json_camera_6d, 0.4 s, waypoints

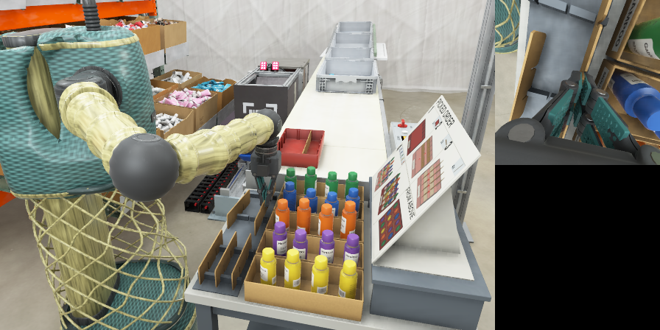R 56 98 1166, 2 91 41, 96 9 -25, 2. Base. Camera 631, -2 -91 -41
{"arm": {"position": [0.056, 0.098, 1.166], "rotation": [0.264, -0.402, 0.877, 0.964, 0.090, -0.249], "gripper": 0.002}, "base": [0.000, 0.000, 0.000]}

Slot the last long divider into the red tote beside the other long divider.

{"arm": {"position": [0.055, 0.036, 1.142], "rotation": [0.265, -0.401, 0.877, 0.964, 0.089, -0.251], "gripper": 0.000}, "base": [0.000, 0.000, 0.000]}
